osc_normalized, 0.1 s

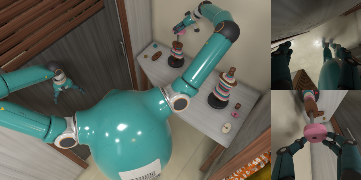R 490 -486 313, 51 31 -80, -41 91 9, 47, tips 0 -33 146, 12 37 147, -12 26 146. L 267 245 277, 6 8 -100, 6 -100 -8, 126, tips 0 75 145, 12 -74 147, -12 -74 147. Base. Camera -395 -12 1113, 56 -8 -82, -30 -95 -10

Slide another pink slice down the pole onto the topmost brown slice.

[0.000, -0.003, -0.023, 0.000, 0.000, 0.000, 0.50, 0.000, 0.000, 0.000, 0.000, 0.000, 0.000, 0.000, 0.000, 0.000, 0.000, 0.000, 0.000, 0.000, 0.000, 0.000, -1.00, 0.000, 0.000, 0.000, 0.000, 0.000, 0.000, 0.000, 0.000, 0.000, 0.000, 0.000, 0.000]
